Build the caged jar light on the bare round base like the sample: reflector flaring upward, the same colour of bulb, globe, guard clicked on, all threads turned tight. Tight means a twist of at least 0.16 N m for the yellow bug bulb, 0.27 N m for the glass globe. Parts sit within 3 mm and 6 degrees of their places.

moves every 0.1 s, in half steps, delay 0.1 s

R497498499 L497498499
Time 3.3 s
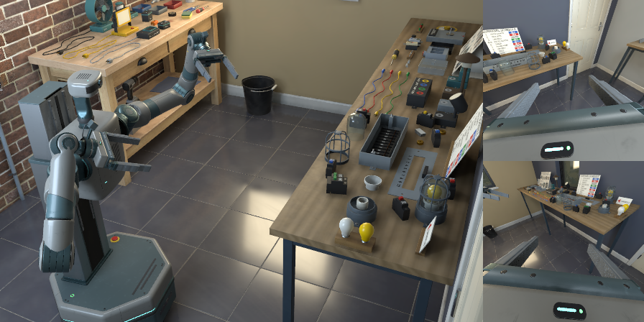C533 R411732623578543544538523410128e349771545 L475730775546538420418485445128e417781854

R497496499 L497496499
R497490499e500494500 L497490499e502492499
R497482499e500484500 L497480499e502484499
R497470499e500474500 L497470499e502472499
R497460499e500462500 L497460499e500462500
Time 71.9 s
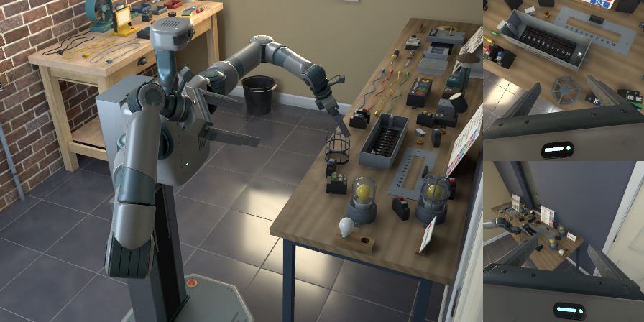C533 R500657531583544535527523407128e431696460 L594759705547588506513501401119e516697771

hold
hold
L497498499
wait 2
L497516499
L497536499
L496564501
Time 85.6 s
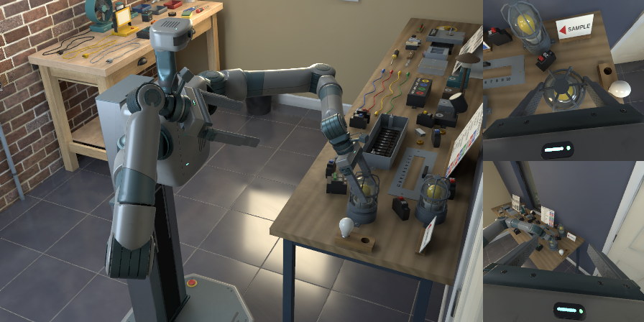C533 R500657530583544535527523407128e432696460 L600769607546586479456502410100e569705706

L493506500
hold
L497502502
hold
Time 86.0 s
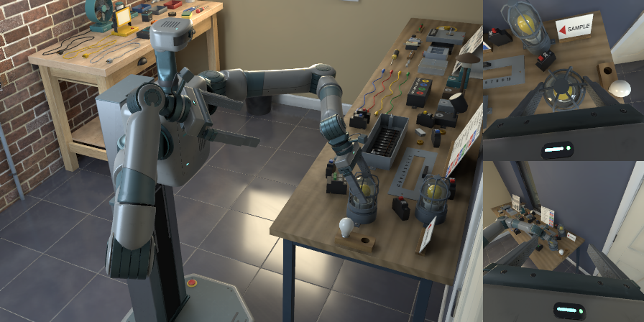C533 R500657530583544535527523407128e432696460 L600769607547586480456503410100e569705706

L499504503498502501500
hold
L499506503
L501508504
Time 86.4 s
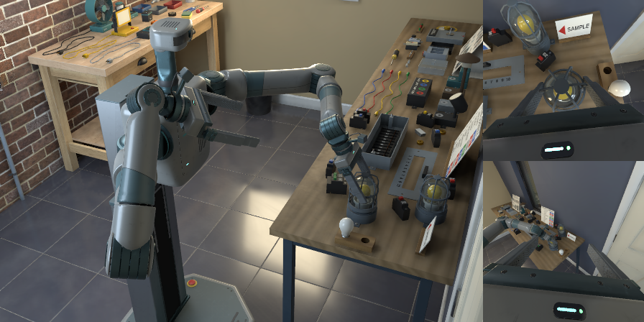C533 R500657530583543535527523407128e432696460 L600769607547586479455502411100e569705706

L504508507
L507506507
L508506509
L509506506
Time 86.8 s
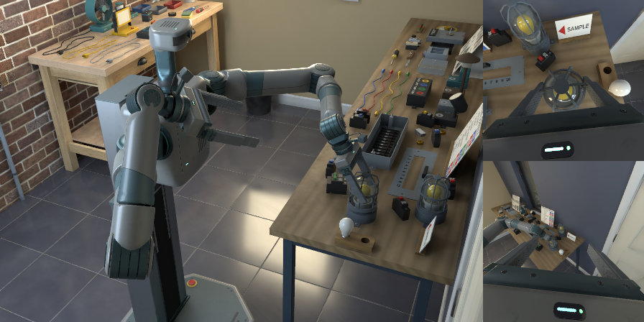C533 R500657530583543535527523407128e432696460 L600769607546586479455502411100e569705707

hold
L504498502
L501500502499500498500
L500506500
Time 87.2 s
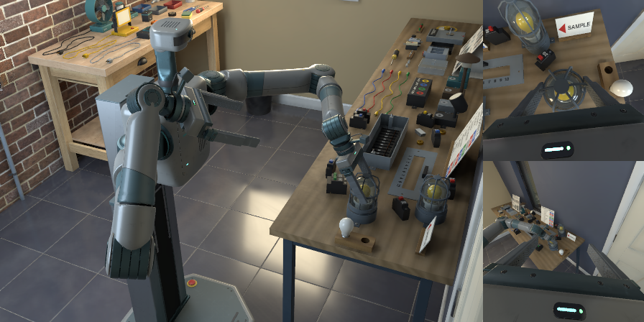C533 R500657530583544535527524407128e432696460 L601771608545587478455501411100e569706707

L498510501498500501500
L497512499498500501500
L497512499
L498512501498500501500
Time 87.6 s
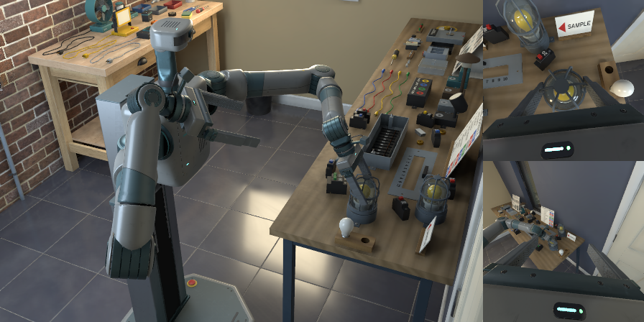C533 R500657530583544535527523407128e432696460 L601772608545587478455500411100e569706707

L497514502499500503500
hold
L498514501499500503500
hold
L497512502500500500500
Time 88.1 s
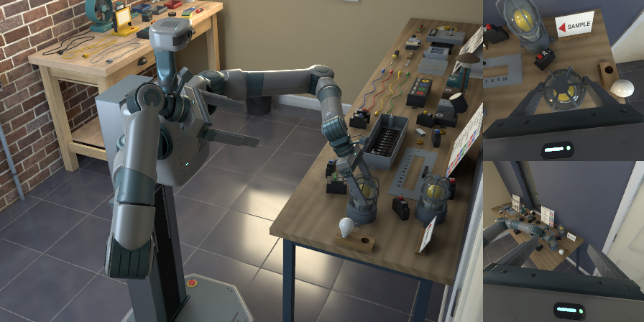C533 R500657530583543535527523407128e432696460 L601772608545586477455500411100e568707708

L497510502499500498500
L499510503501500497500
L501500502501500502500
hold
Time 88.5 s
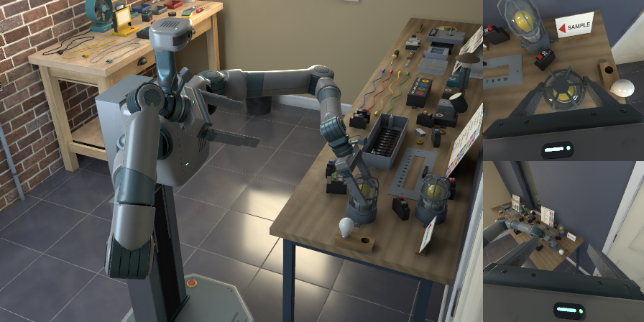C533 R500657530583543535527523407128e432696460 L600772608546585477455500411100e568707708

hold
L500500500500500500500
hold
L498502501
L498508501
L498514501
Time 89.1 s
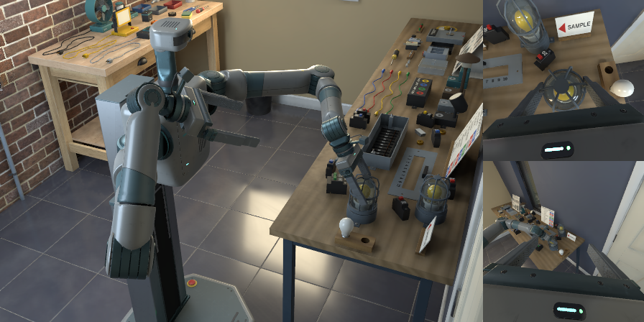C533 R500657530583544535527523407128e432696460 L601772608545586477455500411100e568707708

L500518500
L500524500
L501530502
L501536502
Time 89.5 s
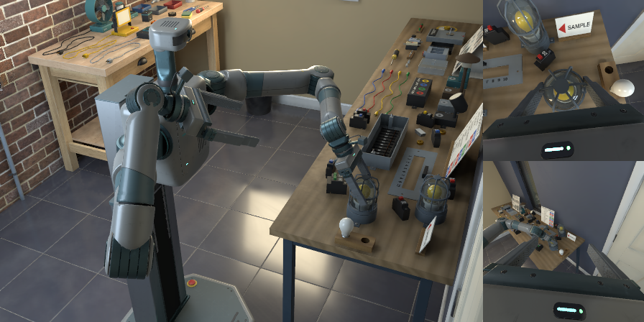C533 R499657530583543535527523407128e432696460 L601772608546586477455500411100e568708708

L501540502
L503544501
L503548501
L503550501
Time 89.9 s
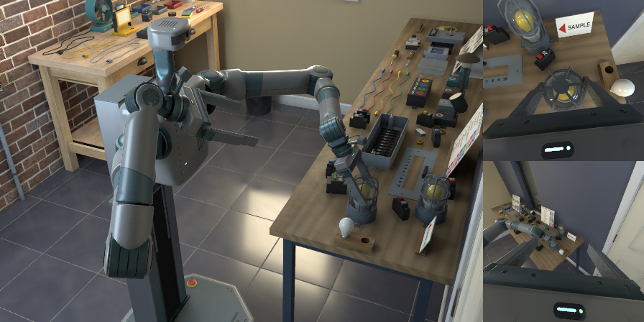C533 R499657531583543535527523407128e432697460 L600773608547585476455500411100e568708708

hold
hold
hold
L500548500
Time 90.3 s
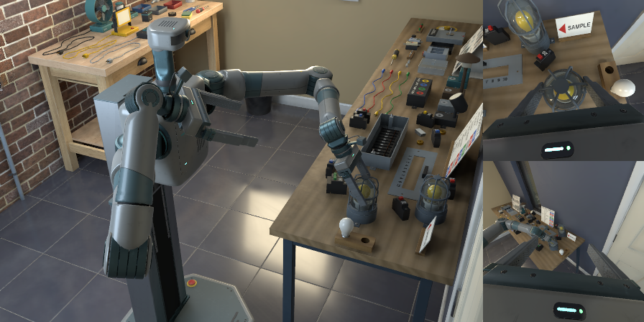C533 R499657531583543535527523407128e432697460 L601773608547585476455500411100e568709708

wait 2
L500526500
L500508500
L500500500
L500494500
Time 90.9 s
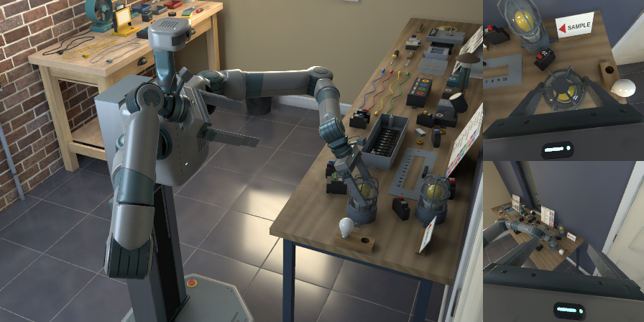C533 R500657530583543535527523407128e432697460 L601773608547585476455500411100e568709708

hold
hold
hold
hold
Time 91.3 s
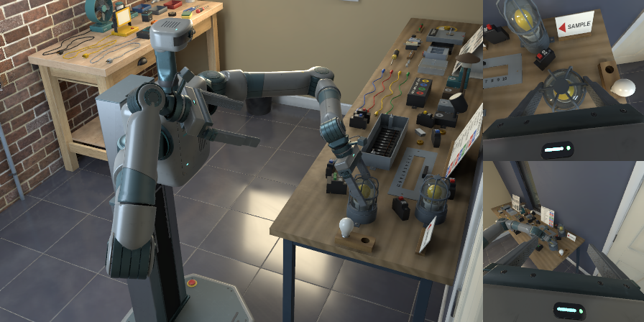C533 R500657530583544535527523407128e432696460 L600773608546585477455500411100e568709708

hold
L502494499501500502516
hold
L500494500
L498492501
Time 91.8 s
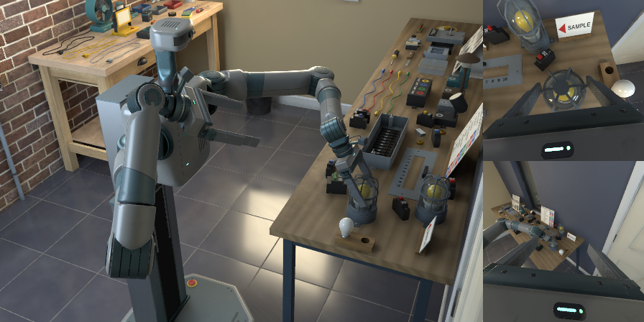C533 R500657530583544535527523407128e432696460 L601773608547585477455500411116e568708708

L497476502
L497456502
L498426501e504458502
L498402504e503446498
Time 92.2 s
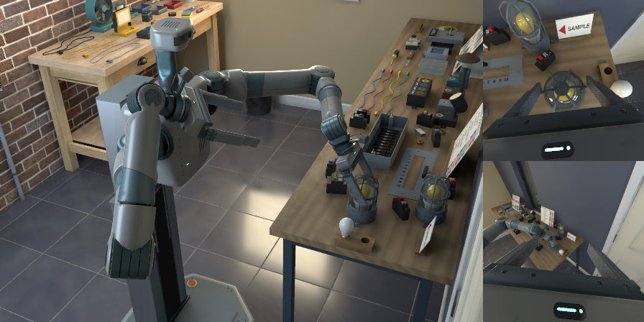C533 R500657530583544535527523407128e432696460 L601770607546586477455500411116e568707708

L494380509e503434505
L488370518500500500504e497430517
L476374540
L464386561500500500505
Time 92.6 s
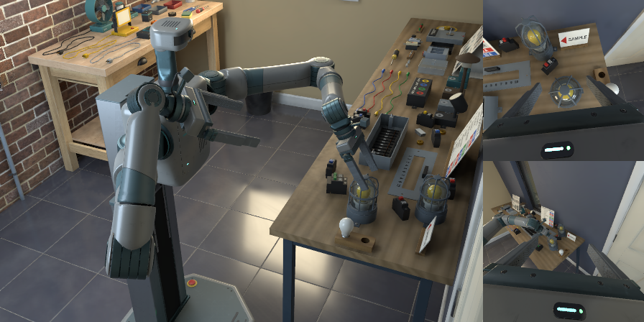C533 R500657530583544535527524407128e431696460 L600753608546586477455500411120e569697709

L451408584
L442428600501500502503
L438448605
L440460601
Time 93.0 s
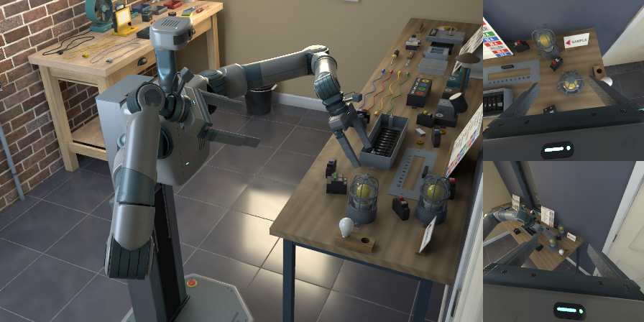C533 R500657530583543535527523407128e431696460 L594737619546586477455500411128e564689719

L449472585
L460480566
L475490541
hold
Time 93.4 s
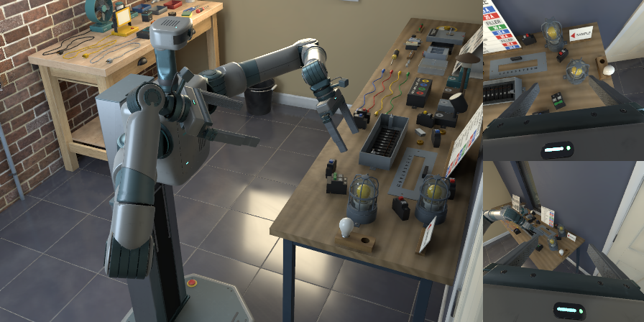C533 R500657530583544535527523407128e431696460 L586732633546586477455500411128e558688732

hold
hold
hold
hold
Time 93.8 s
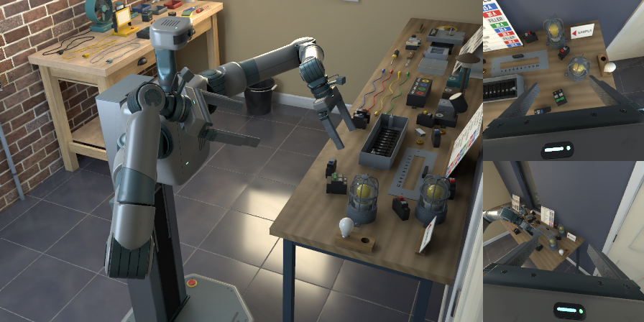C533 R500657530583544535527523407128e431696460 L584731636545586477455500411128e556688735

hold
hold
hold
L498498501
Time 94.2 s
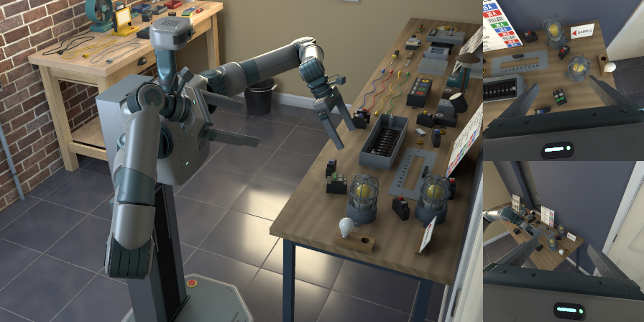C533 R500657530583544535527523407128e431696460 L584731636545586477455500411128e556688735

hold
hold
hold
hold
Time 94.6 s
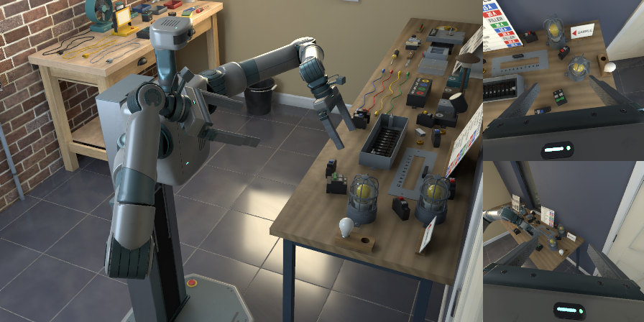C533 R500657530583544535527523407128e431696460 L584731636545586477455500411128e556688734

done
